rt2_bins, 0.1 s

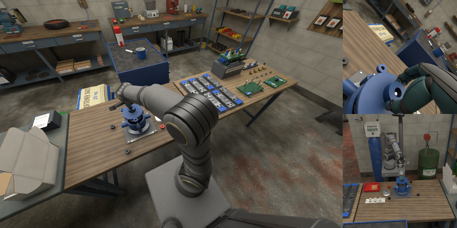R 496 136 178, -1 0 -100, 100 -5 -1, 33, tips 13 14 104, 20 59 105, 6 60 105. Base. Camera 8 125 660, 56 -28 -78, -45 -89 0

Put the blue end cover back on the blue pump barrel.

0 127 128 124 128 128 128 196 128 128 128 128 128 128 128 128 128 128 128 128
